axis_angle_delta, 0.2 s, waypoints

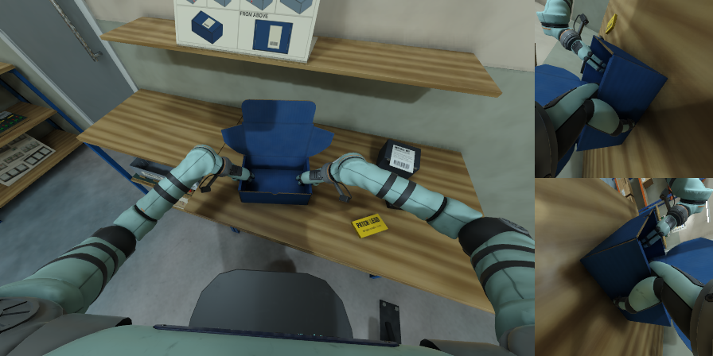R 493 -115 802, 34 -1 -94, 7 100 1, 6, tips 11 30 104, 18 48 104, 3 49 105. L 495 113 803, 33 -1 -94, -1 100 -1, 5, tips 11 -29 104, 17 -47 104, 4 -48 104. Base. Head 3 49. Camera 131 4 1363, 56 4 -83, 6 -100 -1

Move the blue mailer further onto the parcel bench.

right position: 0.0 0.0 -0.1; rotation: -0.10 -0.67 0.74 0.1; gripper: 0.8; thumb: 0.0 -0.1 0.0; index: 0.0 0.2 0.0; middle: 0.0 0.1 0.0
left position: 0.0 0.0 -0.1; rotation: 0.83 -0.53 -0.19 0.1; gripper: 0.8; thumb: 0.0 0.2 0.0; index: 0.0 -0.2 0.0; middle: 0.0 -0.2 0.0
base: 0.0 0.0 0.0
